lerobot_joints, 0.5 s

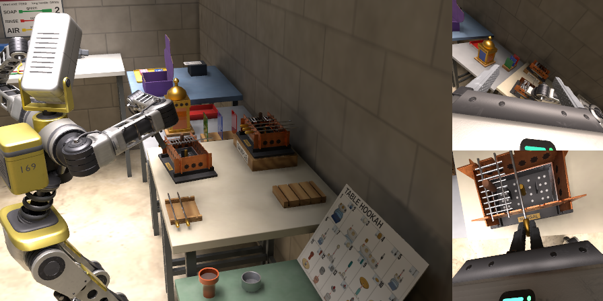R joints 100 -6 -99 80 -101 86 101, 469 89 951, 38 -10 -92, -26 -97 0, 10. L joints 67 104 18 142 -73 82 71, 253 277 1300, 97 -4 -23, 3 -96 29, 110. Torso joints 377. Base. Camera -352 -1465 1705, 54 74 -41, 81 -59 -1
{"right_j1.pos": 100.3, "right_j2.pos": -5.9, "right_j3.pos": -99.3, "right_j4.pos": 79.9, "right_j5.pos": -101.1, "right_j6.pos": 86.0, "right_j7.pos": 101.3, "right_grip.pos": 10, "left_j1.pos": 67.4, "left_j2.pos": 103.9, "left_j3.pos": 17.9, "left_j4.pos": 142.2, "left_j5.pos": -73.4, "left_j6.pos": 82.2, "left_j7.pos": 71.2, "left_grip.pos": 100, "t1.pos": 376.9, "forward.pos": 0.0, "left.pos": 0.0, "turn_left.pos": 0.0}

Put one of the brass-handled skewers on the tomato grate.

{"right_j1.pos": 100.0, "right_j2.pos": -5.9, "right_j3.pos": -99.8, "right_j4.pos": 80.4, "right_j5.pos": -101.8, "right_j6.pos": 85.6, "right_j7.pos": 102.2, "right_grip.pos": 0, "left_j1.pos": 67.5, "left_j2.pos": 103.9, "left_j3.pos": 17.9, "left_j4.pos": 142.2, "left_j5.pos": -73.4, "left_j6.pos": 82.2, "left_j7.pos": 71.2, "left_grip.pos": 100, "t1.pos": 376.9, "forward.pos": 0.1, "left.pos": 0.0, "turn_left.pos": 0.0}
